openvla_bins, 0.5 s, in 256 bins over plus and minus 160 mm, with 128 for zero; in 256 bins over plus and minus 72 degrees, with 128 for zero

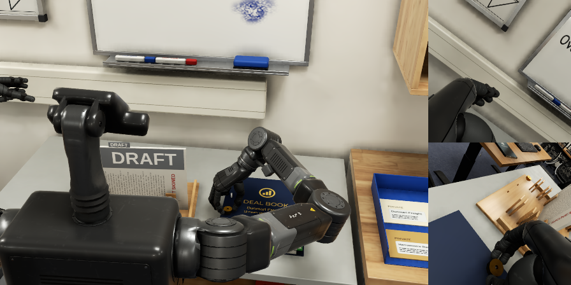R 39 186 1453, 1 87 50, -98 11 -17, 22, tips 15 29 124, 23 65 125, 6 66 125, -10 40 66, -22 39 60. L -506 -141 1382, 86 4 52, 44 46 -77, 96, tips 15 12 123, 21 -106 124, 4 -106 125, -13 -107 122, -28 -104 102. Base. Camera 1823, -1 -86 -50

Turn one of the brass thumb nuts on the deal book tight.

128 128 128 128 209 175 7 129 137 126 128 125 127 128 125 126 128 128 125 129 128 125 128 128 127 128 128 128 255 128 128 128 128 128 128 128 128 128 128 128 128 128 128 128 128 128 128
